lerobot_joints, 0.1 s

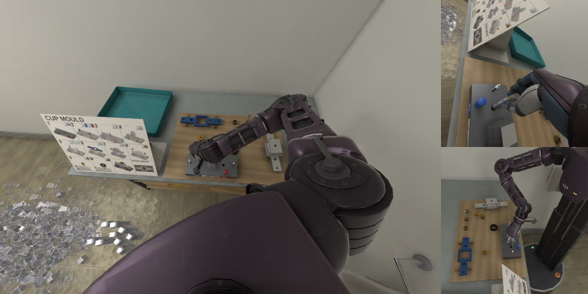R joints 56 44 -103 122 9 -65 83, 392 -68 124, 1 0 -100, 95 31 1, 9, tips 13 27 104, 20 49 105, 5 48 105, -9 36 48, -18 35 43. Torso joints 880. Base. Head -28 62. Camera 108 -32 722, 41 -22 -88, -47 -88 0
{"j1.pos": 55.9, "j2.pos": 43.5, "j3.pos": -103.0, "j4.pos": 121.8, "j5.pos": 9.5, "j6.pos": -65.1, "j7.pos": 82.7, "grip.pos": 11, "thumb_x.pos": 12.8, "thumb_y.pos": 27.0, "thumb_z.pos": 104.2, "index_x.pos": 20.0, "index_y.pos": 49.0, "index_z.pos": 105.4, "middle_x.pos": 4.6, "middle_y.pos": 48.2, "middle_z.pos": 104.8, "ring_x.pos": -8.8, "ring_y.pos": 35.9, "ring_z.pos": 47.5, "little_x.pos": -18.4, "little_y.pos": 34.8, "little_z.pos": 43.0, "t1.pos": 879.9, "forward.pos": 0.0, "left.pos": 0.0, "turn_left.pos": 0.0, "pan.pos": -27.9, "tilt.pos": 62.0}

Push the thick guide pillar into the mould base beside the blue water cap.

{"j1.pos": 55.0, "j2.pos": 43.5, "j3.pos": -103.0, "j4.pos": 121.4, "j5.pos": 7.8, "j6.pos": -64.8, "j7.pos": 83.2, "grip.pos": 0, "thumb_x.pos": 13.7, "thumb_y.pos": 35.5, "thumb_z.pos": 101.6, "index_x.pos": 19.1, "index_y.pos": 44.6, "index_z.pos": 104.3, "middle_x.pos": 4.5, "middle_y.pos": 44.9, "middle_z.pos": 103.3, "ring_x.pos": -8.5, "ring_y.pos": 35.7, "ring_z.pos": 47.7, "little_x.pos": -18.0, "little_y.pos": 34.9, "little_z.pos": 43.7, "t1.pos": 880.0, "forward.pos": 0.0, "left.pos": -0.1, "turn_left.pos": 0.0, "pan.pos": -27.8, "tilt.pos": 62.0}
